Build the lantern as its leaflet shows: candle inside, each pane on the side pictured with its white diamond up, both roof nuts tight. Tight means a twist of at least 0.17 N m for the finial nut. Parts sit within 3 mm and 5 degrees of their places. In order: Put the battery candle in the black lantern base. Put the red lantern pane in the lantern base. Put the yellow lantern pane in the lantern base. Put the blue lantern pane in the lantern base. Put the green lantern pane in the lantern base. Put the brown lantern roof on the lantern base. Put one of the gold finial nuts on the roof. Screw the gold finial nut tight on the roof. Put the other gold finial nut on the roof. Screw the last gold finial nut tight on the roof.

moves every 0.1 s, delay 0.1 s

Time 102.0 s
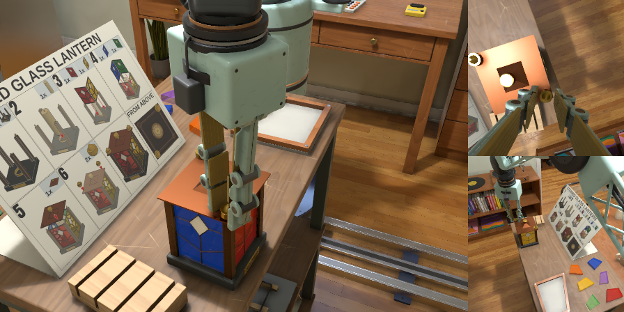C537 R499609369500600500566500425033e510477477

R500500500500458500500
R500500500500466500485
R500500500500482500500
hold
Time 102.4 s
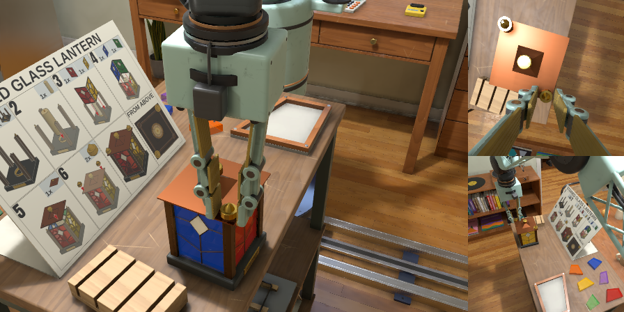C537 R499609369500600500595500470027e510477477

hold
hold
R500500500500500500492
hold
hold
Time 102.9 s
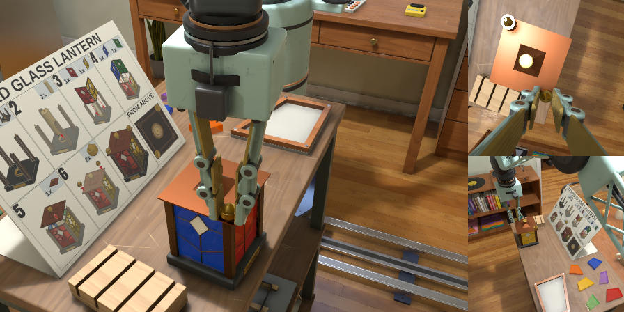C537 R499609369500600500596500471023e510477477

R500500500500518500500
R500500500500535500500
R500500500500542500500
R500500500500542500500
